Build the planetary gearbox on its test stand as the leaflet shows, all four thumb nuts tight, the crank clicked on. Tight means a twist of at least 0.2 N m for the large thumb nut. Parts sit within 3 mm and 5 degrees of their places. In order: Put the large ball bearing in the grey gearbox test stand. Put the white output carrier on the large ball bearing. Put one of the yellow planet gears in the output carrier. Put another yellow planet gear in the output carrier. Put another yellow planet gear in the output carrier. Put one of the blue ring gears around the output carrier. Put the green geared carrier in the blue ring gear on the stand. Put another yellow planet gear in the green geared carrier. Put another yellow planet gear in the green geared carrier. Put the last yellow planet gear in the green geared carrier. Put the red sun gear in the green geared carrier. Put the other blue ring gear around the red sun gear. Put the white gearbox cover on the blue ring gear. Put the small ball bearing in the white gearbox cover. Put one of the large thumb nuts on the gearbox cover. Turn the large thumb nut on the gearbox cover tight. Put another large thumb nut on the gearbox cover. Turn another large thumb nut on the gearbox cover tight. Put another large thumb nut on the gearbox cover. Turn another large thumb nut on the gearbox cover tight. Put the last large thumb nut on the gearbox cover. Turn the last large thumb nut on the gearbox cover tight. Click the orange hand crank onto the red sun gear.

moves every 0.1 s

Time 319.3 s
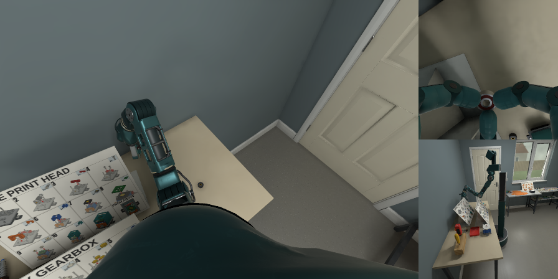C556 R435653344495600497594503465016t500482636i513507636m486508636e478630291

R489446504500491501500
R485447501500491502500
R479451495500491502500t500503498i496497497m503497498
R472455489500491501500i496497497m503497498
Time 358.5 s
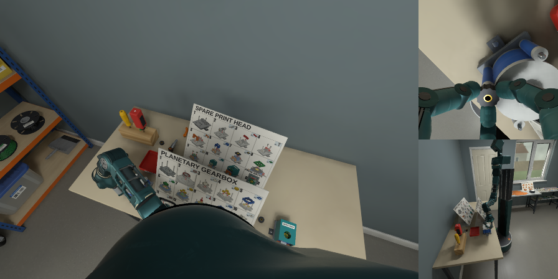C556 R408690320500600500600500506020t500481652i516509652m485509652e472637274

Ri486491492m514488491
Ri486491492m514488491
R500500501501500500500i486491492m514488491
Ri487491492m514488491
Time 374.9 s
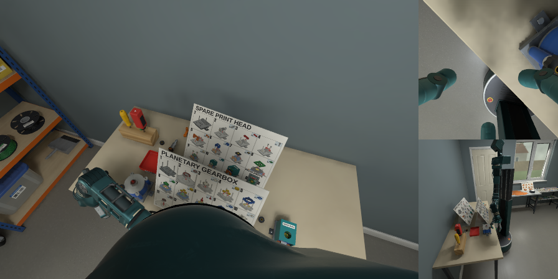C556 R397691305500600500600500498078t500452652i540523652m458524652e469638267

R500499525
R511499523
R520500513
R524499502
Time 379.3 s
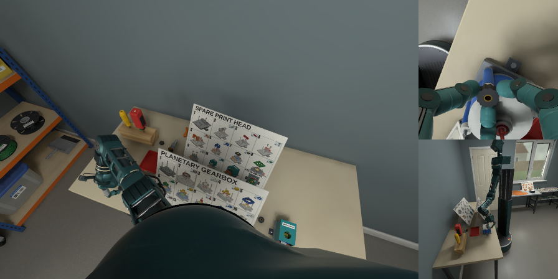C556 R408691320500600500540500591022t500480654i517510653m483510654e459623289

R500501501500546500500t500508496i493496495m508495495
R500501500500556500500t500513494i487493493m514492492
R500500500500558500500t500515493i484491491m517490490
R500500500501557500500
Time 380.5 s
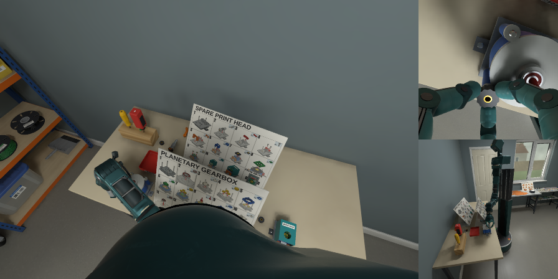C556 R408691320500600500587500451020t500482652i515509652m484509652e473639268

R500499501500498500500t500504498i496498498m504497498
R500499501500496500500t500499500i501500500m499500500
R500499501500494500500t500499500
R500500501500490499500t500498500i501501500m499501500
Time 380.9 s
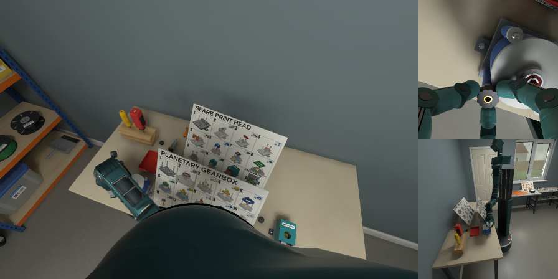C556 R408691320499600500590501457024t500480653i517510652m482510653e473639268

R500501500500473499500t500498500i502501500m499501500
R501501500500455500500t500496500i504502500m497502499
R501500500499445500500
R500500500499442500500i502501500
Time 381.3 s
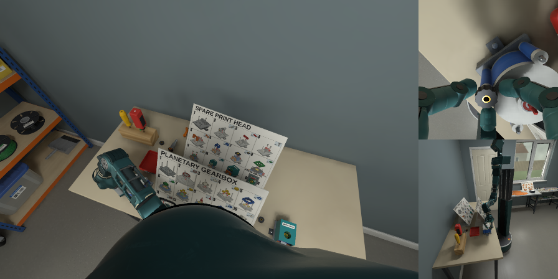C556 R408691320501600501598499520031t500476653i520512652m479512652e471637274

R499500500499441500500
R499500500499442500500i501500500
R500499500499442500500
R500499499499446500500
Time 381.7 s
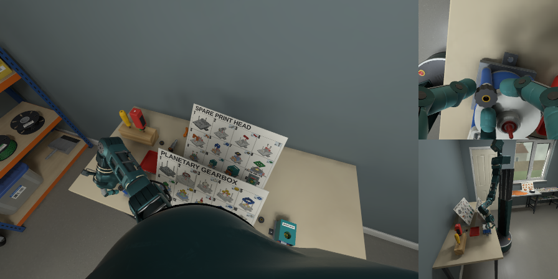C556 R408691320500600501551499586032t500476653i521512652m479512652e463627285

R500499499499466500500
R500499499499487500500
hold
hold
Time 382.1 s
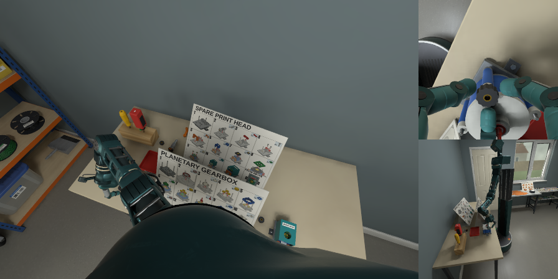C556 R408691320500600500532500595032t500476653i521512652m479512652e458622289

R500500500500502500500t500503500i498499500m502499500
R500501500500504500500t500505500i496498500m504498500
R500501500500506500500t500505500
R500500500500510500500t500505500i496498500m504498500
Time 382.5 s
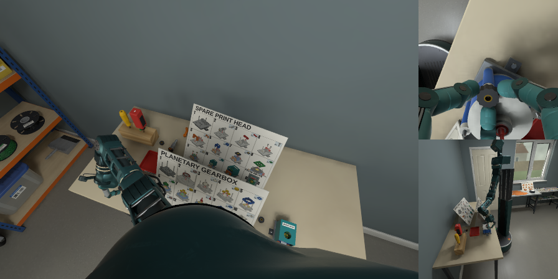C556 R408691320500600500537500593025t500480653i518510652m481511652e459623289

R500500501500527500500t500500499i496498500m504498500
R500500501500545500500t500500499i496497500m504498500
R501500501500555500500t500505498i497498498m503498498
R501500500500558500500t500511496i492495495m508495495
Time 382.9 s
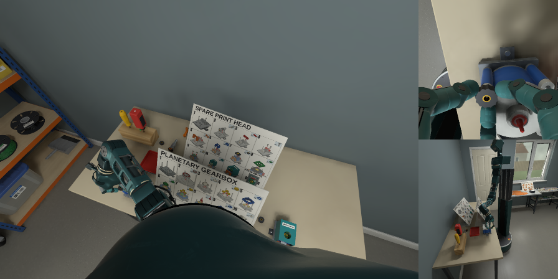C556 R408691320500600500580500560022t500479653i516509653m483510653e466631282

R500500499501558500500t500516494i487492492m514491492
R500500499501557500500t500516493i486491491m515491491
R500500500501557500500i486491492m515491492
R500500500500554500500m515490492
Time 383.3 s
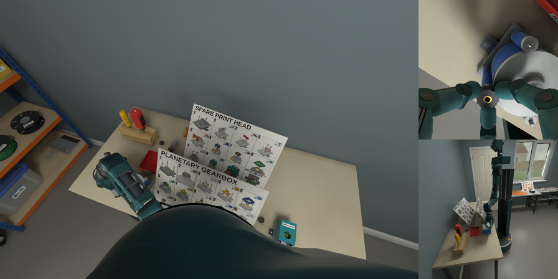C556 R408691320500600499596499471020t500482652i515509652m484509652e472638271

R500499500501535501500m515490492
hold
hold
hold
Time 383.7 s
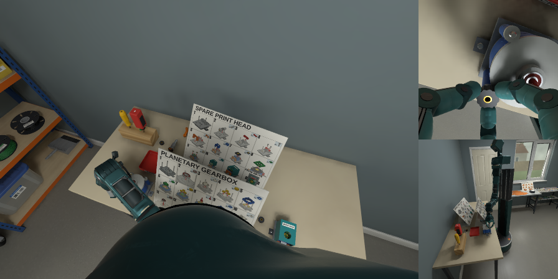C556 R408691320500600500587501452020t500482652i515509652m484509652e473639268

R500499500500498500500t500507497i493496496m508495496
R500499500500497500500t500499500i499500500m501500500
R500500500500495500500i501500500m499500500
R500500500500490499500t500499500i501501500m499501500
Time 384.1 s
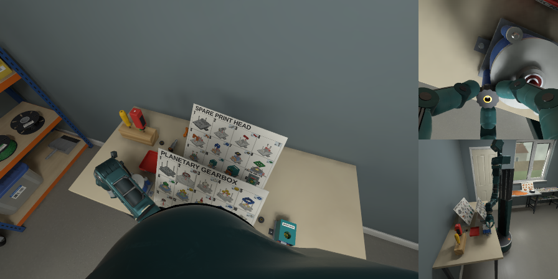C556 R408691320499600500590501457023t500480653i516509652m482510652e473639268

R500500500499473499500t500498500i502501500m498501500
R500500500499455499500t500497500i502501500
R500500501500445500500t500497500i503502500m497501500
R500500501500442501500i502501500m499501500
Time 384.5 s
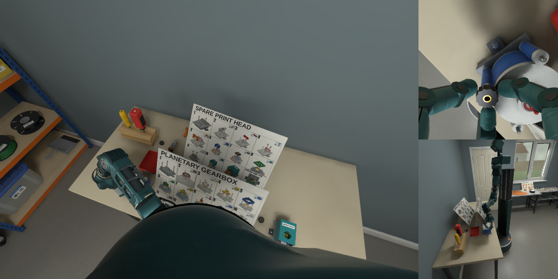C556 R408691320501600500600499509028t500477653i518511652m480511652e471637274

R500500500499442501500i502501500
R500500500499442500500
R500500501500442500500i501501500m499500500
R500500500499447500500
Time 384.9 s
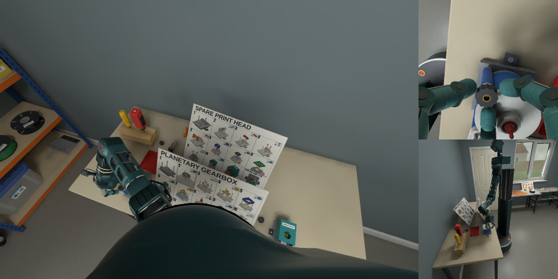C556 R408691320500600501551500586030t500476653i520512652m480512652e463627285

R499499499499466500500
hold
R501500500500498500500
hold
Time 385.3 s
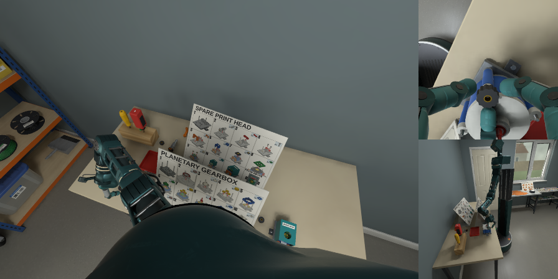C556 R408691320499600500532500595031t500476653i521512652m479512652e458622289

hold
R500500500500502499500t500504499i498499500m502499500
R499500501500504499500t500506499i496498500m504498500
R499500501500505500500t500506500
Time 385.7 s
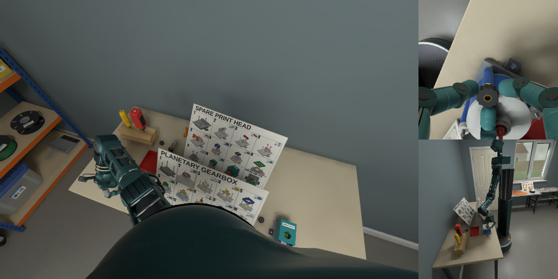C556 R408691320500600500536500593026t500480652i519511652m481511652e458622289

R500500500500509500500t500499500i496498500m504498500
R501500501501527500500t500499500i496498500m504498500
R501500501501546500500i496498500m501500500
R500500500500556500500t500507498i495497498m505497498
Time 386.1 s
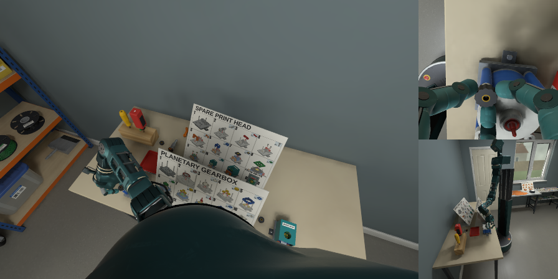C556 R408691320501600500574499567023t500478653i515509653m483510653e464628284

R500500499500557501500t500513495i490494494m510494494
R500500499500557501500t500517493i486492491m516490490
R500500499500557500500t500515493
R500500499500558500500i487492492
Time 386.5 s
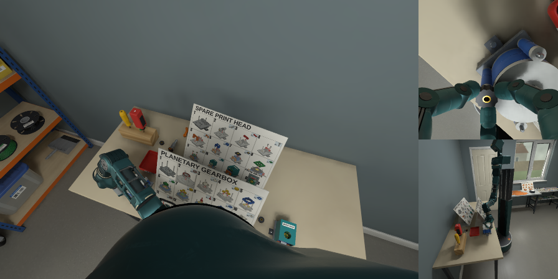C556 R408691320501600499600499491020t500481652i514508652m484509652e472637274

R499499500501554500500
R499499500501534501500
R499499500501513501500
hold
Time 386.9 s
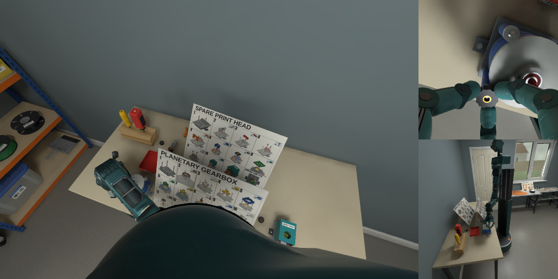C556 R408691320499600500588500452020t500481652i514508652m484509652e473639268

hold
R499499501500498500500t500510496i490494495m512492494
R499499501500496500500t500503498i497498498m504497498
R499499501500495500500t500499500i501500500m499500500
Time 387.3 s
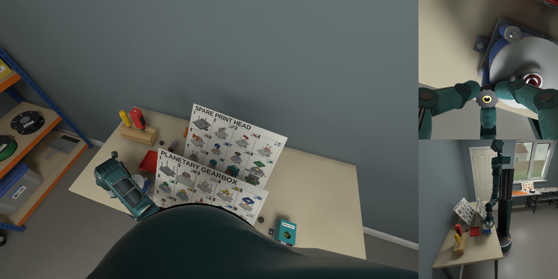C556 R408691320500600500589501454021t500480652i515509652m483510652e473640268

R499499500500490500500t500499500
R499500500499473499500t500498500i501501500m499501500
R500501500499454499500t500498500i502501500m499501500
R500500501499444500500t500497500i502501500m497501500
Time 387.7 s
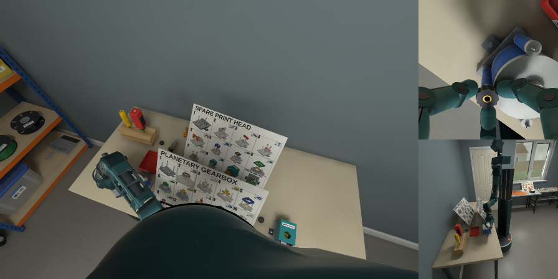C556 R408691320501600500600499499026t500478652i517510652m481511653e472638272

R500500500499442500500
R500500500499442500500i502501500
R500500500499443501500i502501500
R500500500499443501500i502501500
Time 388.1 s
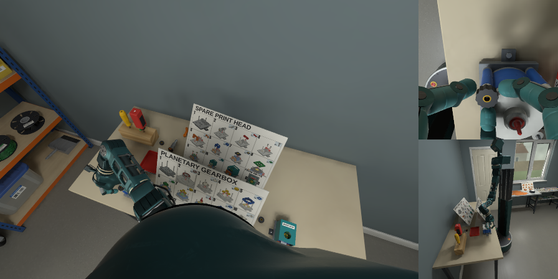C556 R408691320500600500575500566030t500476652i519511652m480512652e465630283

R500499500500446500500
R500499500499465500500
hold
hold
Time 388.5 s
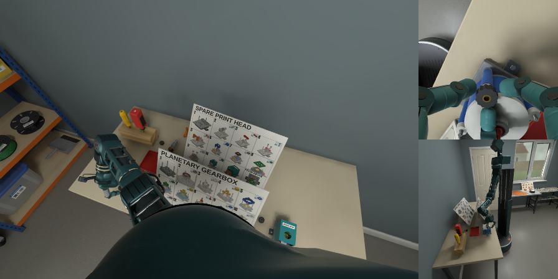C556 R408691320499600499532501595031t500476652i520512652m480512652e459622289

hold
Ri501500500
hold
Rt500505500i496498500m504498500
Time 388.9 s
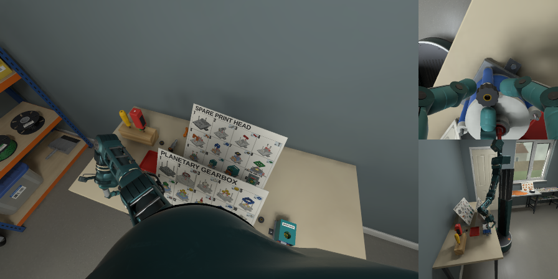C556 R408691320500600499533501594031t500476652i521512652m480512652e458621290

hold
Rt500505500m504498500
Rt500500499i496498500m504498500
Rt500499499i496498500m501500500
R500500500t500502499i499499499m502499499
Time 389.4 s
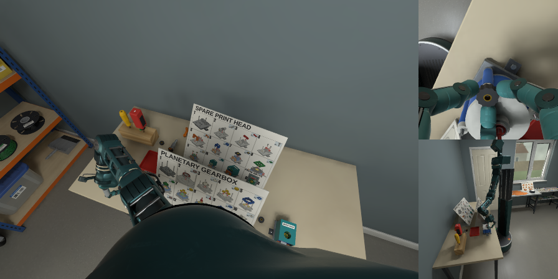C556 R408691320500600499533501594024t500479653i517510653m483510653e458621290

Rt500513495i487493493m513492493
Rt500523490i477486484m525485484
Rt500525487i472484480m529483479
Rt500525486i471483479m530483478
